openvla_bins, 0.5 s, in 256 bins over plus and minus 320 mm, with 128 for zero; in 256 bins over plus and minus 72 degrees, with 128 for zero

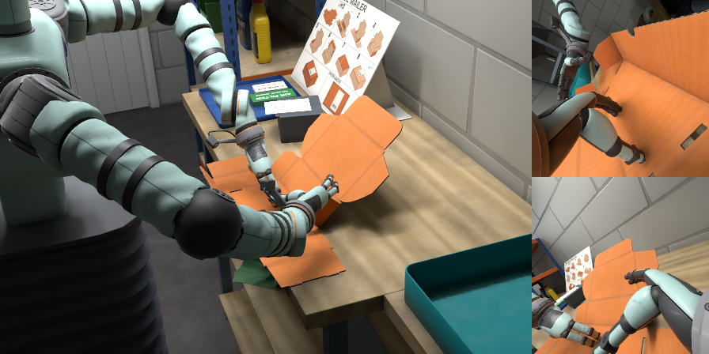R 67 22 1382, -30 -21 93, 93 -26 25, 81, tips 8 -19 99, 20 104 97, 3 107 100. L 8 35 1546, 30 80 52, -33 -42 84, 70, tips 13 2 104, 18 -81 105, 4 -81 105. Base. Camera 1659, -7 -87 -49

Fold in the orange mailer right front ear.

131 131 133 123 124 146 255 128 128 128 128 128 128 128 128 128 128 128 128 128 128 128 174 128 128 128 128 128 128 128 128 128 128 128 128
